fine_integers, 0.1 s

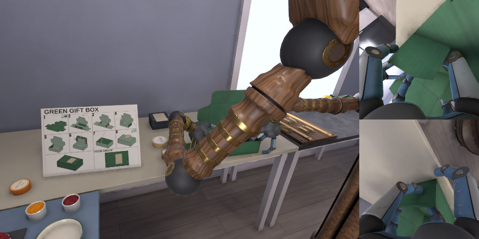R 505 -95 41, 34 6 -94, -18 98 0, 1, tips 0 1 169, 64 0 179, -7 22 180, -84 1 180. L 561 132 51, -6 -81 -58, 4 58 -81, 52, tips 0 42 179, 81 -2 181, 0 -30 179, -109 0 178. Base. Camera -239 662 632, 84 -32 -44, -34 -94 4
50487,-9529,4085,-2533,27806,468,149,0,106,16850,6442,3,17891,-676,2216,18027,-8419,115,18017,56059,13197,5078,-930,-27611,14243,5229,0,4208,17932,8061,-223,18110,-18,-2981,17901,-10918,12,17773,0,0,0

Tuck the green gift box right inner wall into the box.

50437,-9536,3104,-2326,28038,390,0,0,1116,16105,6435,19,17881,6,675,17333,-7543,-546,18089,56162,12984,4619,-937,-27547,14401,5597,0,4608,17932,6966,-33,18146,-18,-2973,17905,-10418,212,17873,-4,-1,-3
